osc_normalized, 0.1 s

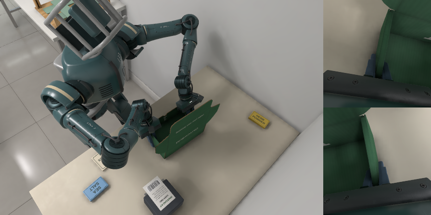R 367 -82 23, 45 -22 -87, -42 -91 1, 9. L 469 136 24, 46 -20 -86, -41 -91 -1, 9. Base. Camera 612 -520 1046, -25 51 -82, 88 47 3

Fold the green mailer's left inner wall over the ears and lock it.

[0.003, 0.004, 0.016, 0.000, 0.000, 0.000, 0.55, 0.000, -0.002, 0.029, 0.000, 0.000, 0.000, 0.55, 0.000, 0.000, 0.000]
